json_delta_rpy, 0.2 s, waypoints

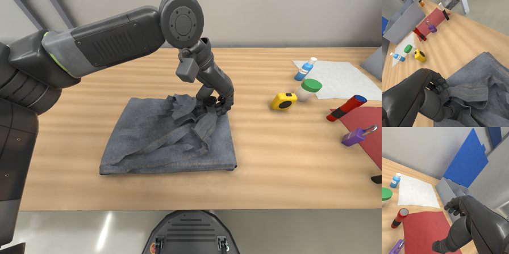R 400 -527 202, 24 -20 -95, 73 -61 31, 78, tips 15 0 124, 21 93 126, 4 93 125, -13 93 122, -27 92 108. L 482 -58 65, 0 14 -99, 1 99 14, 41, tips 15 -19 124, 21 -75 125, 4 -75 125, -12 -75 122, -27 -77 109. Base. Head 0 38. Camera 229 -2 349, 56 0 -83, 0 -100 0

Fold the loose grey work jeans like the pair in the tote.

{"right": {"position": {"x": 0.0, "y": -0.3, "z": -0.1}, "thumb": {"thumb_x": 0.1, "thumb_y": 0.1, "thumb_z": 0.0}, "index": {"index_x": 0.0, "index_y": 0.2, "index_z": 0.0}, "middle": {"middle_x": 0.0, "middle_y": 0.2, "middle_z": 0.0}, "ring": {"ring_x": 0.0, "ring_y": 0.2, "ring_z": 0.0}, "little": {"little_x": -0.6, "little_y": 2.8, "little_z": -1.2}}, "left": {"position": {"x": -0.1, "y": -1.3, "z": 0.1}, "rotation": {"roll": -0.5, "pitch": 0.0, "yaw": 0.0}, "thumb": {"thumb_x": -0.1, "thumb_y": -0.3, "thumb_z": 0.0}, "index": {"index_x": 0.0, "index_y": 0.0, "index_z": -0.4}, "middle": {"middle_x": -0.2, "middle_y": -0.2, "middle_z": 0.1}}, "base": {"forward": 0.0, "left": 0.2, "turn_left": 0.0}, "head": {"pan": 0.1, "tilt": 0.0}}
